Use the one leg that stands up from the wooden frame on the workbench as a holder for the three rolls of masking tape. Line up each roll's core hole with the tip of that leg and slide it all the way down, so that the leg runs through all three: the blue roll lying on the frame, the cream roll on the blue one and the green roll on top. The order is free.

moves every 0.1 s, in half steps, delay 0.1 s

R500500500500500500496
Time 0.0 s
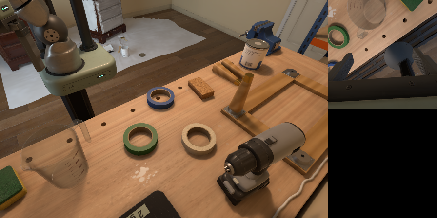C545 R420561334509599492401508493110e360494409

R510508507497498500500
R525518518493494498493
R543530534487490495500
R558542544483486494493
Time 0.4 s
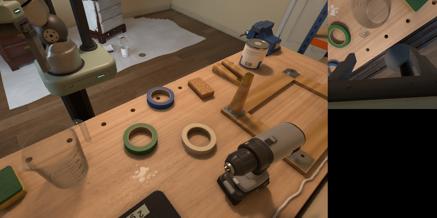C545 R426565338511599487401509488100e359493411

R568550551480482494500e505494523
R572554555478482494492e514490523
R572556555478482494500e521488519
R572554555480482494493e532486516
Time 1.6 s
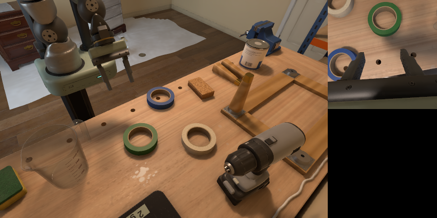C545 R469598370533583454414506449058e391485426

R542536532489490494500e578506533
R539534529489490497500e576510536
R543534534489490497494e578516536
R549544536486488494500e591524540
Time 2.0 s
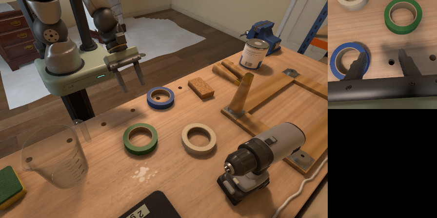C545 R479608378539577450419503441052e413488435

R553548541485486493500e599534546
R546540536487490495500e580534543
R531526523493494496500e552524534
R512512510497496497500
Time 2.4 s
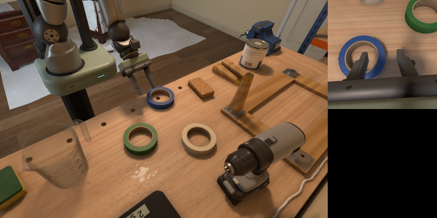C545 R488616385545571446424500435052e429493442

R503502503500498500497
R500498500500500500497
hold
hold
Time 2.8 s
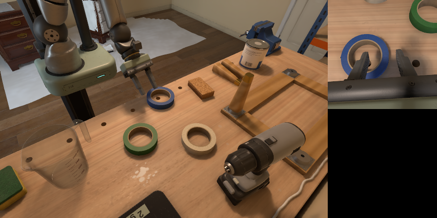C545 R489617386547570446424500435049e432495445

R499500499
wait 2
R501502499
R506514492
R512526486
R516536485
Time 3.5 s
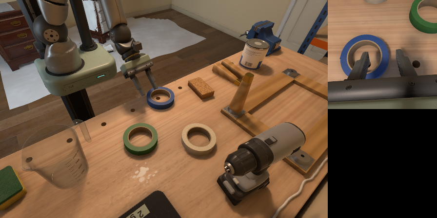C545 R489618385547570446424500435049e434496444

R514540486e555534503
R509536489e547530505
R506526494
R502514496
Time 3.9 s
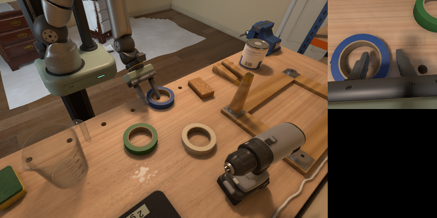C545 R492627382547570446424500435049e446503444

hold
hold
hold
R501500501500500500460
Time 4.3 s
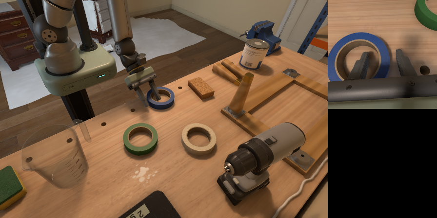C545 R493628382547570446424500435049e447504443

R500500500500500500460
R500500500500500500460
R500500500500500500480
R500496500
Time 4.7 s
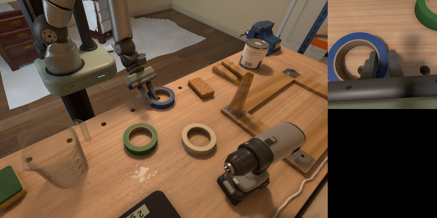C545 R493628382547570446424500435020e447504443

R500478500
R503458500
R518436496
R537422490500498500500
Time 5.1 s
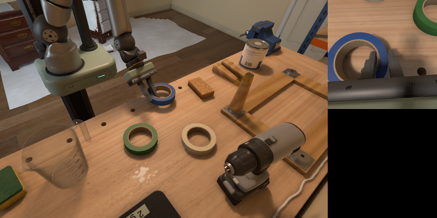C545 R493622382547570446424500434020e442500444

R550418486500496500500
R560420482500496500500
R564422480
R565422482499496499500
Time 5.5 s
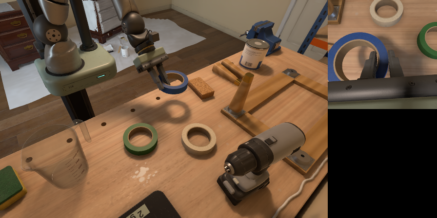C545 R505604378548571448426500433017e432496449

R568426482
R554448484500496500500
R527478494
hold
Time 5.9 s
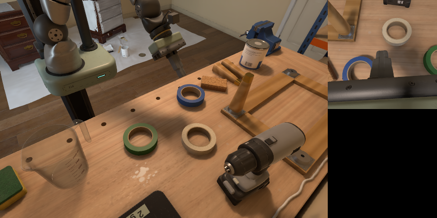C545 R518590375549571449428500430000e434498455

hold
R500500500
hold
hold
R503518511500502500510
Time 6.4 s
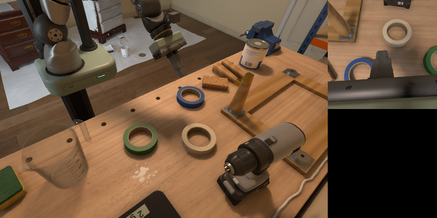C545 R518590375549571449428500430000e434498455

R504540524500504500529
R503562538500506500500
R502578542500508500518
R503584544500506500500
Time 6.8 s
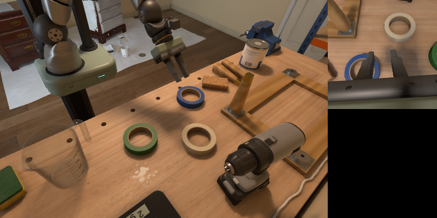C545 R518601381548571448426500433042e440503461

R503580538500506500505
R501560527
R502540520500502500500
R501520507
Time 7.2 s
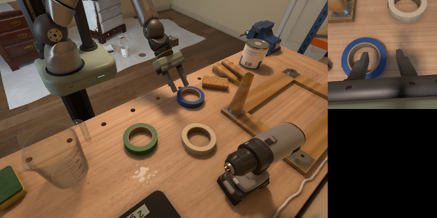C545 R519616388546570446423500436050e447510463

hold
hold
hold
R507510493
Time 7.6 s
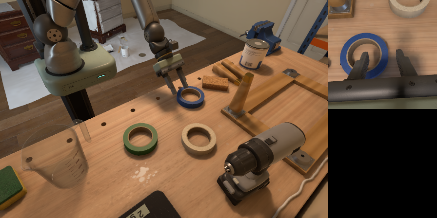C545 R519617389545570445423500436050e448510463

R513524485
R516536479
R515540483
R510534488
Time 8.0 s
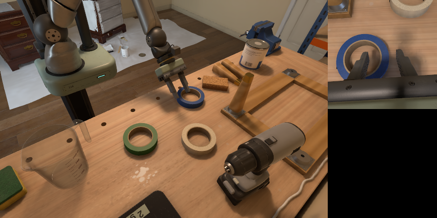C545 R521622386545571445423500436050e453512459

R506526492
R503514497
hold
hold
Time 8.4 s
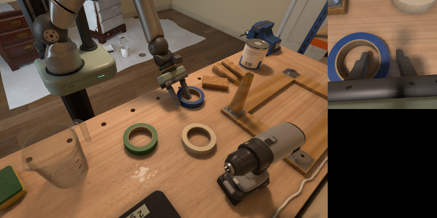C545 R523628384545571446423500436050e457515454

hold
R500500500500500500460
R500500500500500500460
R500500500500500500461
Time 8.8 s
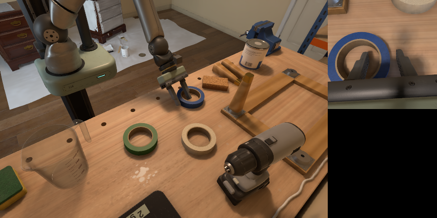C545 R523628384545571446423500436039e457515454

hold
R500496500
R500478500
R503454497
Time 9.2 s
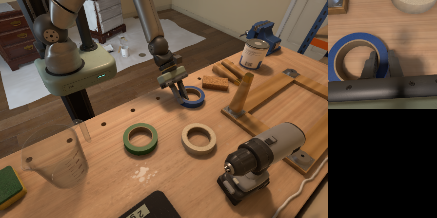C545 R523628384545571446423500436020e457515454

R511430495
R523412486500498500500
R533402482500496500500
R539402480500496500500
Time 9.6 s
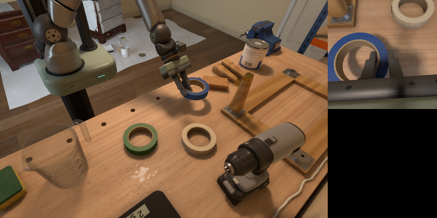C545 R526614382546571446424500436019e451511460

R540404478500496500500
R543406476499494499500
R550410471499494499500e503496486
R557416467500494500500
